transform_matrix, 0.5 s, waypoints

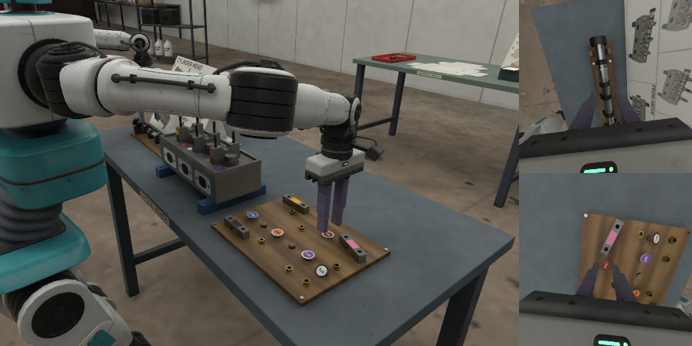R 454 -467 35, 0 0 -100, -99 15 0, 34. L 494 345 85, 0 0 -100, 99 -15 0, 45. Base. Camera -178 -865 504, 65 63 -43, 70 -71 1
right matrix: -0.146 -0.989 0.001 0.454 -0.989 0.146 -0.001 -0.467 0.001 -0.001 -1.000 0.035; gripper: 0.034
left matrix: 0.145 0.989 0.001 0.494 0.989 -0.145 -0.003 0.345 -0.003 0.001 -1.000 0.085; gripper: 0.045
base: 0.000 0.000 0.000

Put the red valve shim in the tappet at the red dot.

right matrix: -0.147 -0.989 0.001 0.454 -0.989 0.147 -0.002 -0.466 0.002 -0.002 -1.000 0.013
left matrix: 0.145 0.989 0.000 0.494 0.989 -0.145 -0.003 0.345 -0.003 0.001 -1.000 0.085
